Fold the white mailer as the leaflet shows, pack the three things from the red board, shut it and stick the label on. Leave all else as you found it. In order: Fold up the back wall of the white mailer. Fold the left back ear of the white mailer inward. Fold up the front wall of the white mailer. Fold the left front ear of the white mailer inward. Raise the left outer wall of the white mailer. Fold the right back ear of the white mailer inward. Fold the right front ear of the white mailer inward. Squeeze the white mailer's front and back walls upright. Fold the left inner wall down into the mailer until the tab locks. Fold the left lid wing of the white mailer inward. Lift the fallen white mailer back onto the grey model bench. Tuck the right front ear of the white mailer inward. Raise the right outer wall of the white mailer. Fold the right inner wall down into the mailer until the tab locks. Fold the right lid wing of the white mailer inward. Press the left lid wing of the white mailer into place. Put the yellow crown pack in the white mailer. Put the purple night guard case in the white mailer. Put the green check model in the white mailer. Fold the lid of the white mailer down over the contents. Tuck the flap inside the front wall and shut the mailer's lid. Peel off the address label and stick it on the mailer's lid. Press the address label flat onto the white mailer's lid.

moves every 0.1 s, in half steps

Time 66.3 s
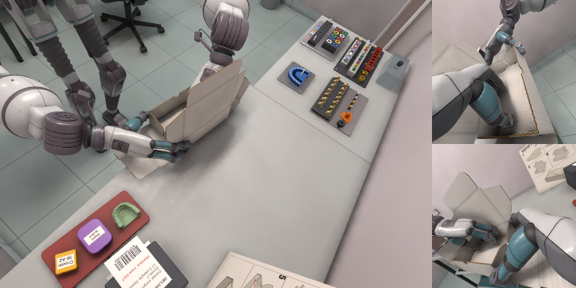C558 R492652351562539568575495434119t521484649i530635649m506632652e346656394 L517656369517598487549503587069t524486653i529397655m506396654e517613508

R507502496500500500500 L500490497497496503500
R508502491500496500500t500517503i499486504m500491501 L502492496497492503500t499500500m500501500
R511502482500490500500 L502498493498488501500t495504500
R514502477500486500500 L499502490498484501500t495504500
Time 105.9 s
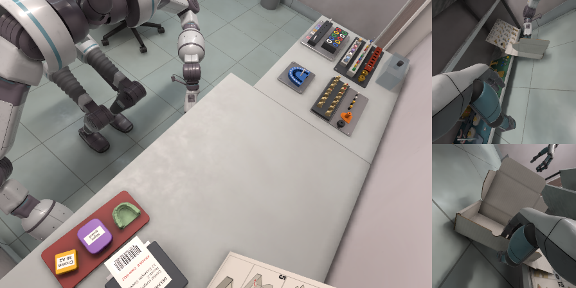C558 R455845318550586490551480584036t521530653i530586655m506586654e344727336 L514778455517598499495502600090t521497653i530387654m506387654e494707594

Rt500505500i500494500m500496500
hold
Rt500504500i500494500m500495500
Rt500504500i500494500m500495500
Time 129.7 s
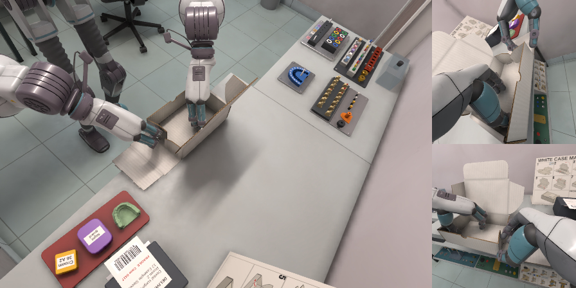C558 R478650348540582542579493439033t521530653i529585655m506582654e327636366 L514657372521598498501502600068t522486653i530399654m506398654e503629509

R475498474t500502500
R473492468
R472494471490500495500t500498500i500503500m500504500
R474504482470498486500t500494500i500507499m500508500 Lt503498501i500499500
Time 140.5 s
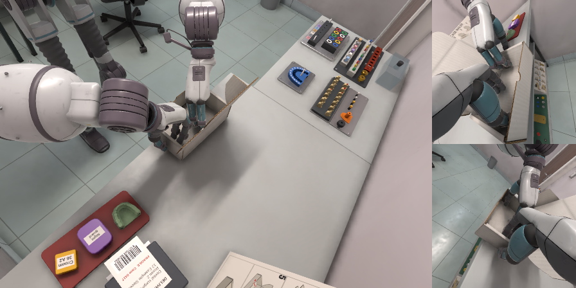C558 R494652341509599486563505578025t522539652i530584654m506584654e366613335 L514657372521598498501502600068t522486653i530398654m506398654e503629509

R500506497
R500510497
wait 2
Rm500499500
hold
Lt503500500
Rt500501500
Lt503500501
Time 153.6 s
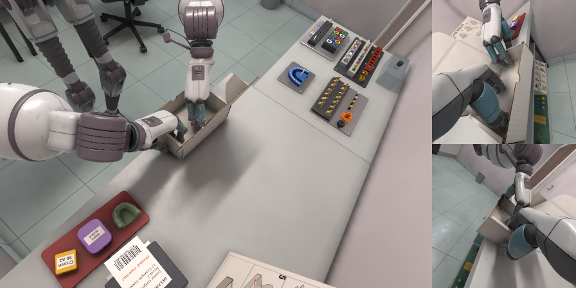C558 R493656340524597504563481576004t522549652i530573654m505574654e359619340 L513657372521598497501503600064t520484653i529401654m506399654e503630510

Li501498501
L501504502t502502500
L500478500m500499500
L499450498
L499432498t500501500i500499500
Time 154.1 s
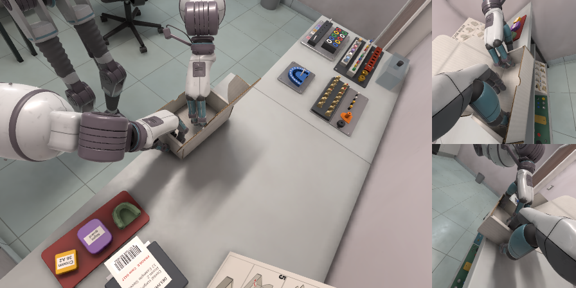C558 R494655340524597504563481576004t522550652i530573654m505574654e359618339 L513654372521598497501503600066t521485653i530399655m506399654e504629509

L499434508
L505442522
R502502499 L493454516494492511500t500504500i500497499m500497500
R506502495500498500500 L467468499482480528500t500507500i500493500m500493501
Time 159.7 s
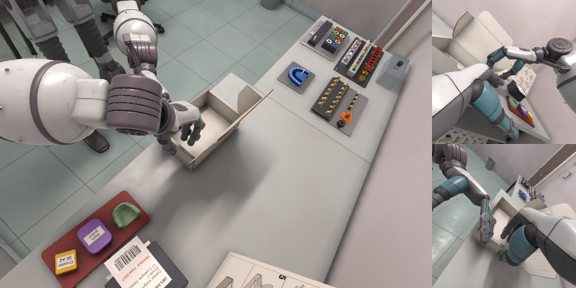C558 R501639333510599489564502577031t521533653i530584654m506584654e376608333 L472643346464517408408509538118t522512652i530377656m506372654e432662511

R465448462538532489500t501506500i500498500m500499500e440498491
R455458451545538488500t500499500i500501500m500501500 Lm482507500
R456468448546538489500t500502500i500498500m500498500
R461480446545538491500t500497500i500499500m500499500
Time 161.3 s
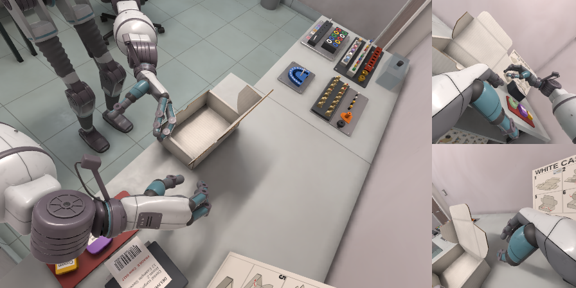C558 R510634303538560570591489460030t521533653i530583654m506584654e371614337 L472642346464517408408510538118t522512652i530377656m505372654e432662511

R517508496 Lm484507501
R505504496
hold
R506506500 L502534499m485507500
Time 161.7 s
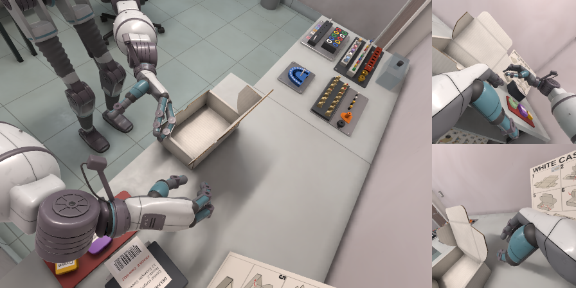C558 R511634303538560570591490459030t521533653i530583654m506584654e373614337 L472642346464517408408510538118t522512652i530377656m505371655e432662511

R517506514500502500500 L504530499510502521500
R528506529 L504526499
R534508537 L504524499
R527506535499502498500
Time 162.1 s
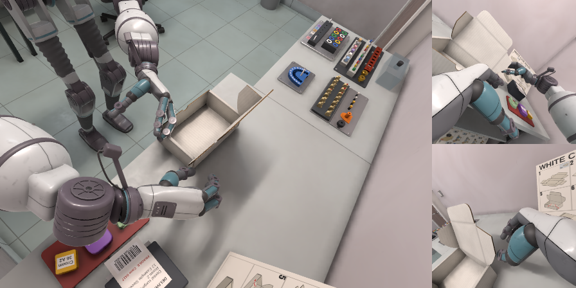C558 R516634309539560570590490458030t521533653i530583654m506584654e374615338 L472642346463518409408508539117t522512652i530377656m504373655e434662511

R504498529496504495500 Lm487505500
R477492525493504492500 L502530499507500518500
R466492524496506493500t501500501 Lm488503499
R468496525500508497500t501499501
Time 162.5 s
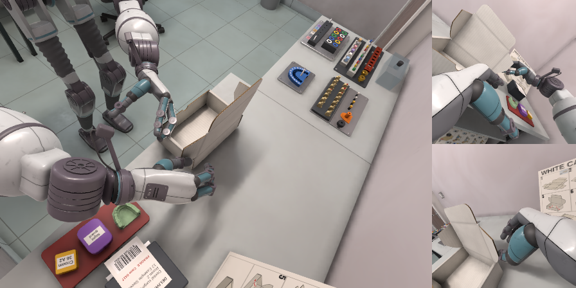C558 R512633314544561566588485455029t520534653i530583654m506584654e365619340 L472642346463518409408508539117t522512652i530377656m504374655e434662511

R478498527505508503500 Lm488503499
R488500529511508509500t502496501i500501501 Lm488503500
R502504530519508516500t502495501e484484487 Lm489502500
R513504528525508523500t503493501i500502500m500501500e504478483 Lm489501500
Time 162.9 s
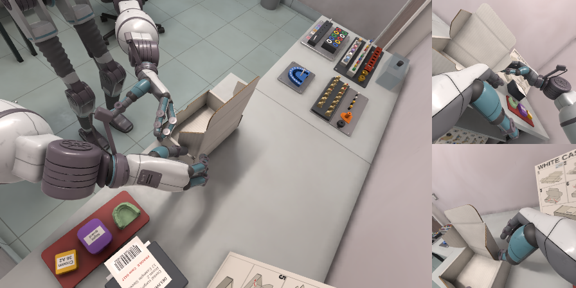C558 R509632321544558568586496448029t519534653i530584655m506584654e358618339 L472642346463518409408508539117t522512652i530377656m504373654e434662511

R525504526526510528500t504493501m500502500
R532504522524512524500t503500500i500497500m500498500
R533504519520512520500t502504500i500497500m500499500 Lm489502500
R528506518515512514500t501511498i500494499m500497499 Lm489501500
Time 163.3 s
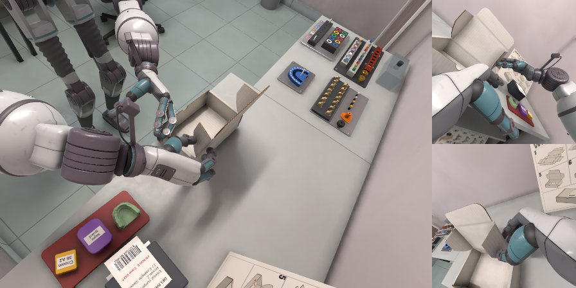C558 R514631327541554574580518443028t521534653i530582655m506583654e362615337 L472642346463518409408508539118t522512652i530377656m505372655e434662511

R523506514508512506500t502518496i500490497m500495498 Lm489501500
R519504510504512502500
R514502507502508499500t502509498 Lm489502500
R508502503502506499500t501506499i500494499m500498500
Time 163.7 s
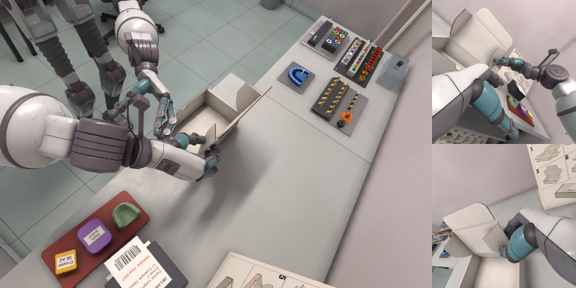C558 R517632329545552572576521438013t521544651i530577653m506578653e363616338 L472642346463518409408507539118t522512652i530377656m505371655e434662511

R506502500t501506498i500493498m500498500
Rt501508498i500492498m500497500
Rt502510497i500492498m500497500 Lm490502499
Rt502510497i500492498m500497500
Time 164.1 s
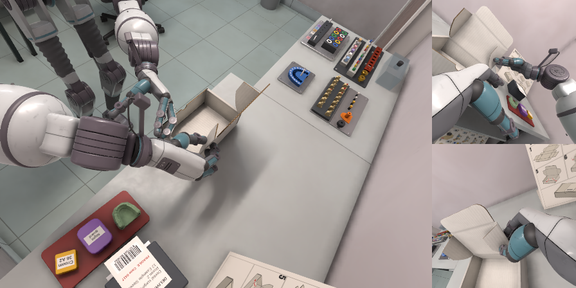C558 R517632329546552572575521437007t521547651i530573653m506575653e363616338 L472642346463518409408507538118t522512652i530377656m506372654e434662511

Rt501510497i500491498m500497500
Rt501510497i500491497m500497499
Rt501511497i500490497m500496499
Rt501512496i500490497m500496499 Lm489501500
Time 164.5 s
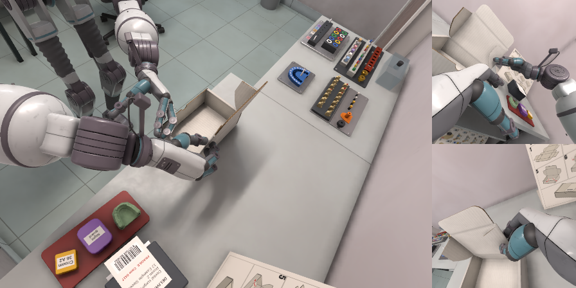C558 R517632329546552572575521437001t522550650i530571652m506573652e363616338 L472642346463518409408507539118t522512652i530377656m506372654e434662511

Rt501513496i500490497m501496499
Ri500489497m501496499
Rt501510497i500491497
hold
Rt501513495i499489496m500495498 Lm489502500
R505504496t500508497i500494498m500497499 Lm489502501
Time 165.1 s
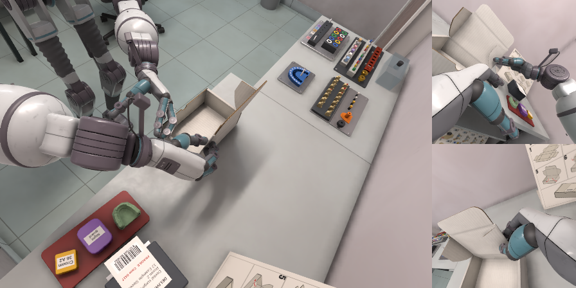C558 R517631329546552572575521437001t522549651i529570653m506571653e363616338 L472642346463518409408507538118t522512652i530377656m506372654e434662511

R515506487t500502500i500498500m500499500
R523508480t500499500i501500500m500501500
R520508483i500501500
R509508492498498501500t500502499i500499499m500501500
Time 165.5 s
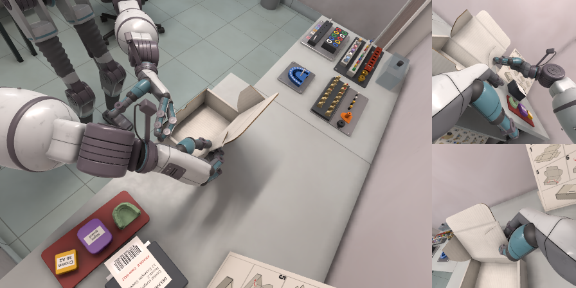C558 R520632327546552572575521437005t521546652i530572654m506572653e367616338 L473642347463518409408507538118t522512652i530377656m506371655e433662511

R499506496t501503499
R493504498498496501500t500501499i500501499m500502500 Lm488503499
R486504496498492501500t500496499i500504499m500506500
R479502494497490500500t500496500i500502500m500503501
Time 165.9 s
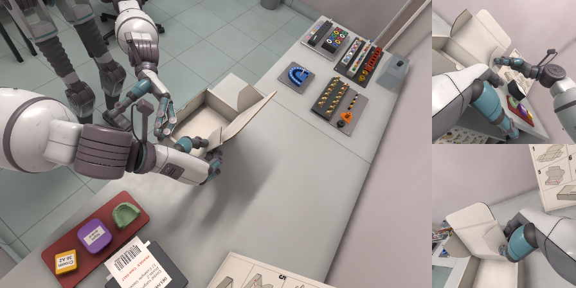C558 R518632327542553573578520440012t522544651i530576653m506576653e366615337 L472642347463518409408507539118t522512652i530377656m506372654e434662511

R474502485493488495500t500493501i500504501m500505501
R472502479488486489500t500492502i500505501m500504501
R475504471485486486500t500489501i499509500m500508500
R480502467487490485500t500496501i499505500m500503501
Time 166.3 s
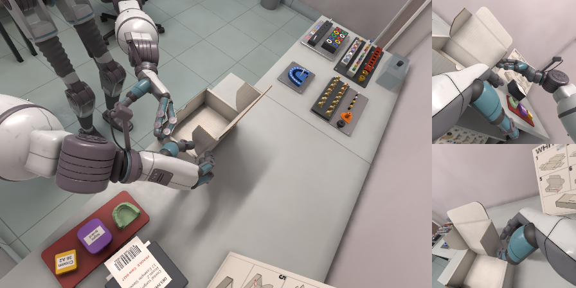C558 R512632323540557572584508447029t522534653i530584654m506582654e362615337 L472642347463518409408507539118t522512652i530377656m506372654e434662511

R478498456492494491500t500496500i500504500m500505500
R471500445t500495500i500504500m500506500
R469496440t500492500i500507500m500509500
R471500445t500493500i500505500m500506500
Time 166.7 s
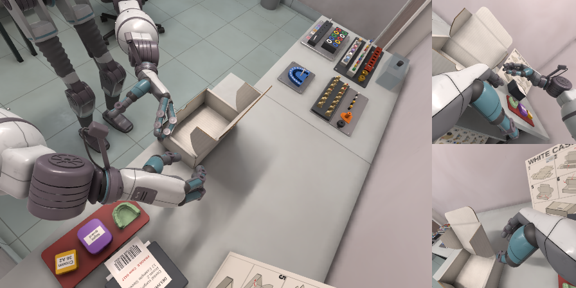C558 R505631312540557571585505448042t521528653i530590654m506590654e360614336 L472642346463518409408507539118t522512652i530377656m506372654e434662511

R484500466i500502500
hold
hold
hold
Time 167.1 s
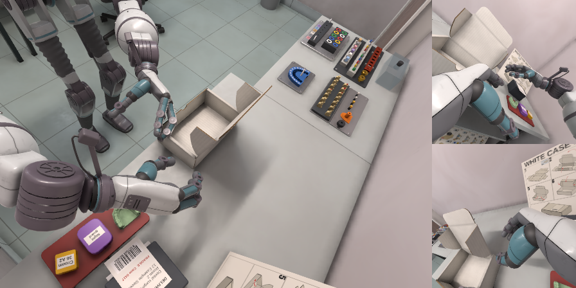C558 R504630309540557572585505448046t521525653i530591654m506592654e359613336 L472642346463518409408507539118t522512652i530377656m506372654e434662511

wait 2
R505504496
R506506495
R506506495
hold
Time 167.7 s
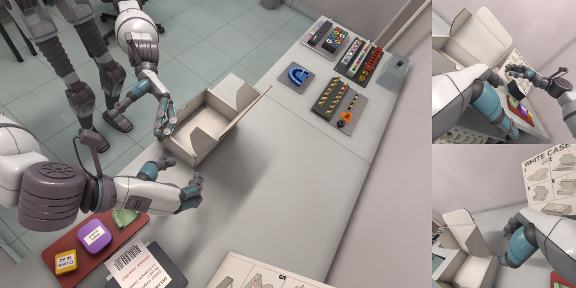C558 R504630309540557572585505448046t521525653i530591654m506592654e360613336 L472642346463518409408507539118t522512652i530377656m506372654e434662511

hold
hold
R489500515486490493500t500504500i500497500m500497500e479498497 L502512499506498516500m488502500e486502496
R475496535474480488500t500505500i500496500m500496500 L500494500506496516500m488502501e470502489
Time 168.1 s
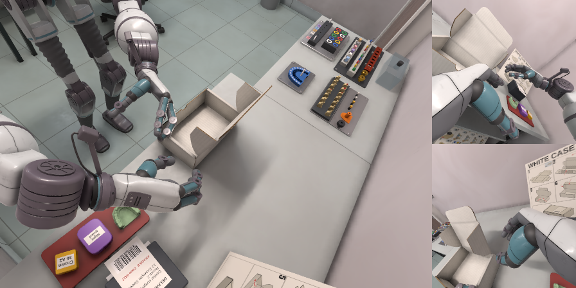C558 R503630311539561569588499452043t521527653i530590654m506590654e358613336 L472641346464518409408506538118t522512652i530377656m504372655e433662511

R467492544469476485500i500496500m500496500 L500474500505496515500
R464488544470476484500t500503500i500499500m499500500 L504460507t500495501i500497499m497503500
R465492546469474485500t500509498i500495499m500498499 L527462532504496505500t500491501i500500499m506505499e512500511
R468492546470474486500t500499500i501500500m500500501 L557472560506496498500t499489501i500503499m509507500
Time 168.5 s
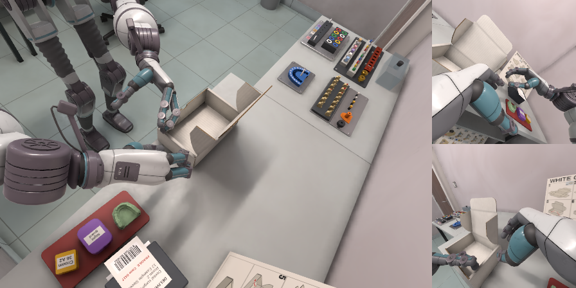C558 R495628320535572560593479471032t522534652i530585654m506587654e349614337 L476634351465519408407502536107t522505653i530380656m502377655e432662510

R473496545470476486500t500503500i500497500m500498500 L574484574508496493500t499489500i500505499m506508500
R474496546470476486500t500496501i500501501 L574488574508496493500t500490500m503510500
R475498545470476489500m500499500 L573494569509496495500t500490500i500505499m501510500
R478500542471476491500 L570496566509498498500t500490500i500508500m500511500
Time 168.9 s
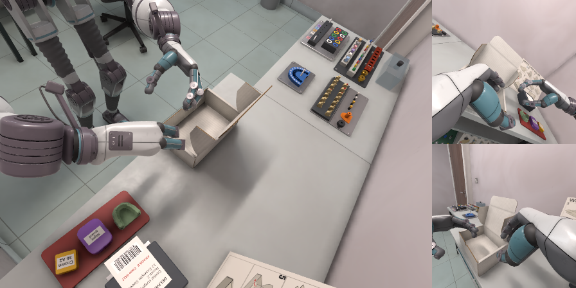C558 R490628329533580550594467491034t522531653i530586655m506586654e343614338 L490632364469525408406504533088t522494653i530385655m506387655e443661523

R484500540471476491500 L572500565509498498500t500490500i500510500m500511500e571478568
R490504540471476494500 L572504565510500497500t500491500i500510500m500511500e574474568
R500506537470476496500 L575504562510500497500t500492500i500510500m500505500e573470564
R509508535472478498500 L572502556510500499500t500499500i500510500m500505500
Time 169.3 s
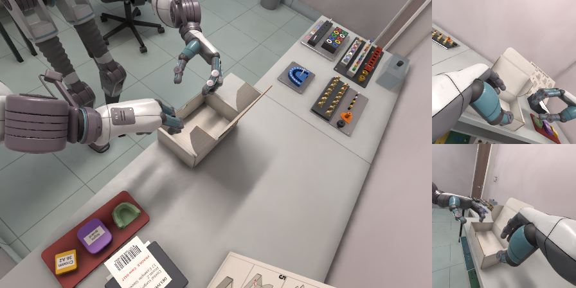C558 R488628337530589534591463518035t521530653i530586655m506586654e342614338 L508632380470533411406504533062t521481654i530399655m506400655e458655536

R519510531473478499500 L574502550510502499500t500499500i500504500m500504500
R528514529473478502500 L573504542511504498500t500502500m500501500
R536516527471480504500 L574504534511508498500t500494499i500504499m500502499
R542518527471480504500 L575504523511510498500t500500499i500502500m500501500
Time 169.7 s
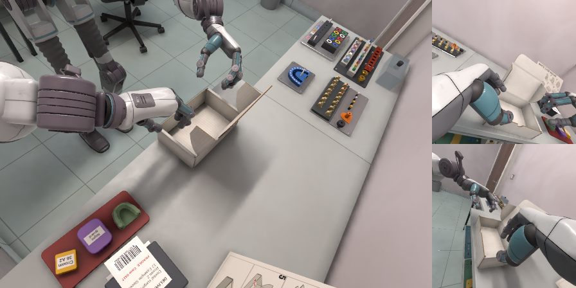C558 R494631342525595519587470538035t521530653i530586655m506586654e350613336 L523633388467540415407502537056t522480653i529405655m506403654e475646547

R546518529473480505500 L576502509511514498500t500499500m500501500
R548520528471482506500 L574500494513518500500
R549522526471482506500 L572498480514522498500
R550524528471482506500 L570498468513524497500
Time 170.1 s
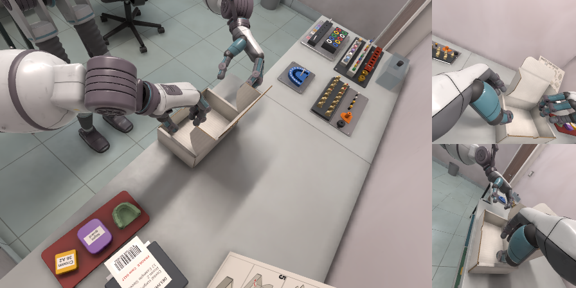C558 R504636348519598502581483556035t521530653i530586655m506586654e364612335 L538633386456548424413500550056t521480653i529404655m506404655e498630548

R550522528470480505500 L570496458513526497500
R548520525473482505500 L569496451513528497500
R531512515483490504500 L569494446515530495500
R511506506493496501500 L561496445513530497500
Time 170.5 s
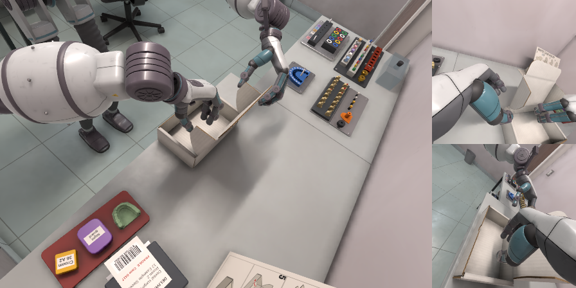C558 R512639352516598488576495565035t521530653i530586655m506586654e377611336 L551633378444554437424496565056t521480653i529404655m506404655e514617533

L537494463509518498500
L510498487504506499500
hold
hold
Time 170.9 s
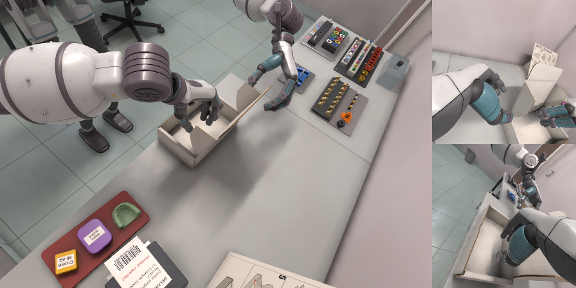C558 R512639351517598487575495566035t521530653i530586655m506586654e376611336 L555632374439557445430494571056t521480653i529404655m506404655e518614524

hold
hold
R499502498 L500504497
hold
